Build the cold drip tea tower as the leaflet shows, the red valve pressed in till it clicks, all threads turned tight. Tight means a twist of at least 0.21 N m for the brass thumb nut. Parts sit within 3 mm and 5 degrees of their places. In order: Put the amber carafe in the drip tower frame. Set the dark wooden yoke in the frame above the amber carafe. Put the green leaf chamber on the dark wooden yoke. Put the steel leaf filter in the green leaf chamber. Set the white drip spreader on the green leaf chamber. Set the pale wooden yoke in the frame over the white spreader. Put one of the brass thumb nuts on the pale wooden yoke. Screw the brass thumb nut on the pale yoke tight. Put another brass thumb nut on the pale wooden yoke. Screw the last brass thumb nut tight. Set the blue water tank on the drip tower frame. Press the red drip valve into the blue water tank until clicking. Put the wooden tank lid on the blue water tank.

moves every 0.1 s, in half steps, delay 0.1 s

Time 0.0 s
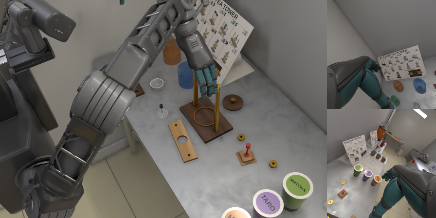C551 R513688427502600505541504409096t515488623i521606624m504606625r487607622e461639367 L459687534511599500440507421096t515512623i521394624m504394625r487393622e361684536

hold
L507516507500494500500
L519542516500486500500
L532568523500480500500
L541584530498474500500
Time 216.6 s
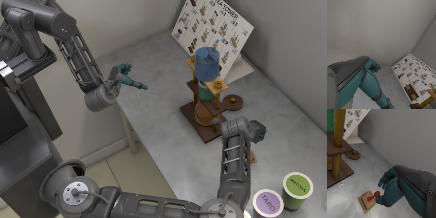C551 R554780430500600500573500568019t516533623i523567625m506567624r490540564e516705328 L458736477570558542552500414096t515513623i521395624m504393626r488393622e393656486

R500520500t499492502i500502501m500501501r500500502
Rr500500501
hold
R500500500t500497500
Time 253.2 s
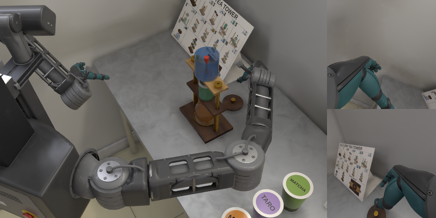C551 R556762491456580541567499574024t515520624i516573625m506543574r490540566e534709368 L419736487546558567582500443096t515513623i521395624m504393626r488393622e355656468

R486594497505502509500
R488574503
R491544505
R496520502
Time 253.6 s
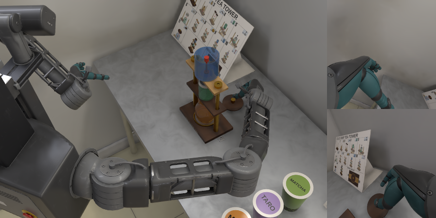C551 R553783491452576544568500573024t515519624i516574625m506543575r490540566e533719370 L419736487546558567582500443096t515513623i521395624m504393626r488393622e355656468

hold
hold
hold
hold
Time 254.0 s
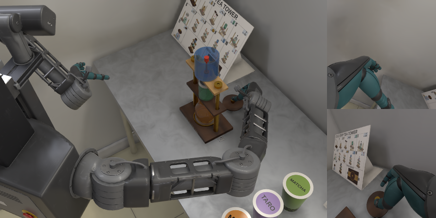C551 R553784491452576544568500573024t515519624i516574625m506543575r490540566e533719370 L419736487546557567582500443096t515513623i521395624m504393626r488393622e356656468

hold
R502498502
hold
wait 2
R498504500t500501500
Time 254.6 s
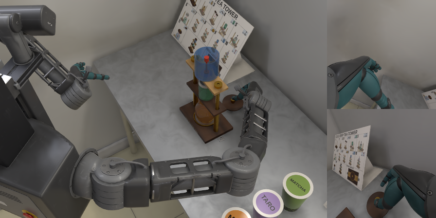C551 R553784491452576544568500573024t515519624i516574625m506543575r490540566e533719370 L419736487546557567582500443096t515513623i521395624m504393626r488393622e356656468

R494518503t500505500i499496500e497500508
R489536507
R489546509i500496500
R487550509500502502500t500503500i500497500m500500499r500500499
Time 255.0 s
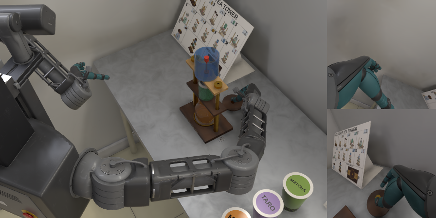C551 R552789492452576544568500573019t515524624i515571625m506543574r490540566e532720372 L419736487546557567582500443096t515513623i521395624m504393626r488393622e356656469

R489544509t500498500i500501500m500501500
R491532507500500500500t500503500i500496500m500500499
R496516504t500499500i500499500m500500501
Rt500504499i500495499m500500499
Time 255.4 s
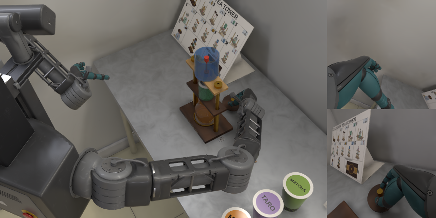C551 R549797494452576544568501573016t515525624i515569625m506543574r490540566e530726375 L419736487546558567582500443096t515513623i521395624m504393626r488393622e356656469

R502500500t500499500i500501500m500500501
Rr500500501
Rm500500501
hold
hold
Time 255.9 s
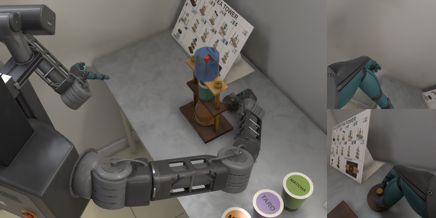C551 R550797494452576544568501573017t515524624i515569625m506543574r490540566e530726376 L419736487546557567582500443096t515513623i521395624m504393626r488393622e356656469

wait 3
Rt500504500i500496500
hold
Rt500504500i500495500
Rt500503500i500495500
Rt500503500i500495500
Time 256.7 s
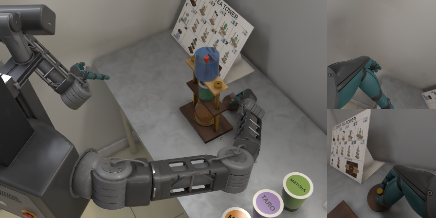C551 R550797494452576544568501573011t515529624i515565625m506543574r490540566e530726376 L419736487546557567582500443096t515513623i521395624m504393626r488393622e356656469

Rt500503500i500495500
Rt500503500i501495500
Rt500501500i500499500
Rt500503499i500496498m500500499r500500499
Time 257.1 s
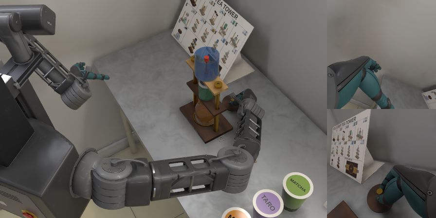C551 R550797494452576545569501573007t515531624i516561626m506543575r490540566e530726376 L419736487546557567582500443096t515513623i521395624m504393626r488393622e356656469

Rt501508498i501492497m500500497r500500497
Rt501511497i502489496
Rm500500497r500500497
Rm500500497r500500497
Ri501490497m500500497r500500497
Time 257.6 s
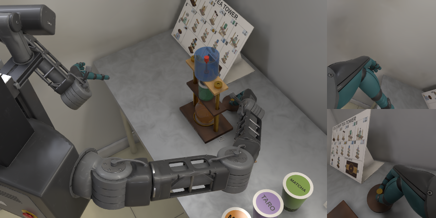C551 R550797494452576544569501573005t515532624i516560625m506543571r490540563e530726376 L419736487546557567582500443096t515513623i521395624m504393626r488393622e356656469

Rm500500497r500500497
Rm500500497r500500497
hold
Rm500500497r500501497
hold
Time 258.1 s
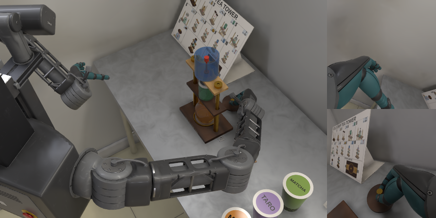C551 R550797494452576544568501573005t515532624i516560625m507544566r490541558e530726376 L419736487546557567582500443096t515513623i521395624m504393626r488393622e356656469

Rm500500497
Rm500501498r500501499
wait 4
R500482500
R502460500
